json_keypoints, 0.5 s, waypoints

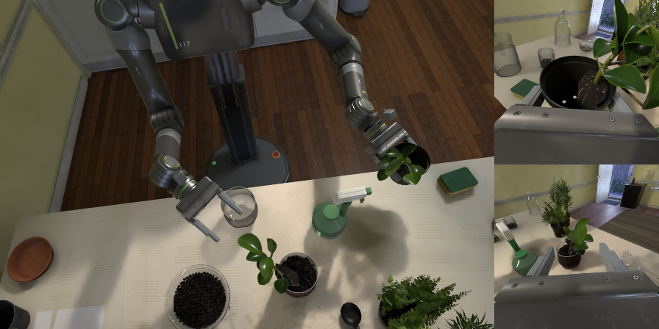R 685 17 258, 67 69 -27, 73 -69 4, 79. L 542 529 164, 79 53 -31, 55 -83 0, 92. Camera 1001 141 1052, -52 -6 -85, 8 99 -12
{"right": {"points": [604.2, -66.2, 290.3, 648.6, 50.8, 255.9, 720.5, -17.0, 260.2]}, "left": {"points": [446.4, 466.5, 201.1, 572.5, 482.8, 164.3, 510.7, 576.1, 164.0]}}

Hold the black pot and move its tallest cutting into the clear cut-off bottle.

{"right": {"points": [604.7, -65.9, 290.5, 637.9, 61.7, 255.5, 732.1, -27.2, 261.1]}, "left": {"points": [479.3, 502.7, 125.8, 596.0, 551.7, 88.7, 513.8, 624.5, 88.6]}}
